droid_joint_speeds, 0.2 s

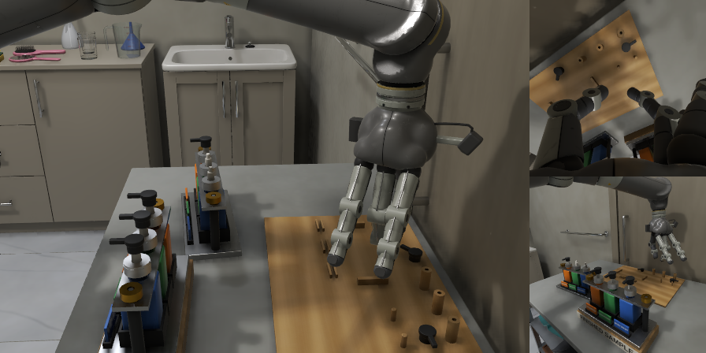R joints -36 68 -58 57 24 91 71, 773 141 153, 3 -5 -100, -30 -95 4, 32, tips 0 -28 175, 30 125 157, 0 27 178, -30 123 159. Torso joints 833. Camera 748 -539 537, -20 89 -42, 98 22 0

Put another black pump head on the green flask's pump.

[0.61, 0.60, 0.06, -0.93, 0.19, 0.01, 0.53, 0.79, 0.000, 0.000, 0.000, 0.000, 0.000, 0.000, 0.000, 0.000, 0.000, 0.000, 0.000, 0.000, 0.000]
